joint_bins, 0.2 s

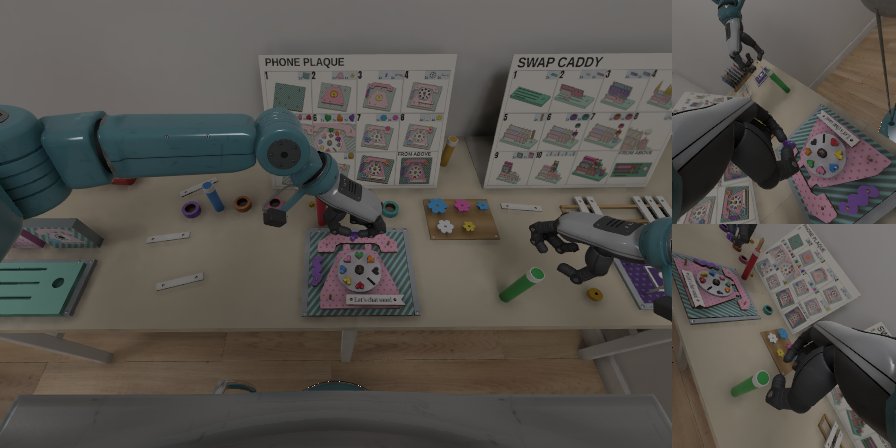R joints -39 68 29 131 68 -50 -2, 343 -353 936, 0 0 -100, 87 50 0, 13, tips 18 27 106, 18 66 108, 6 44 74. L joints 82 23 -96 98 90 -46 -25, 399 -35 926, 1 -1 -100, 9 100 -1, 3, tips 18 -33 106, 18 -58 108, 6 -44 63. Torso joints 345. Base. Head 0 57. Camera 125 -2 1388, 54 0 -84, 0 -100 0

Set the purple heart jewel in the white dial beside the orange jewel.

128 128 128 128 128 128 127 34 128 128 128 128 128 128 128 128 128 128 128 128 128 128 128 128 0 128 128 128 128 128 128 128 128 128 128 126 117 128 128 128
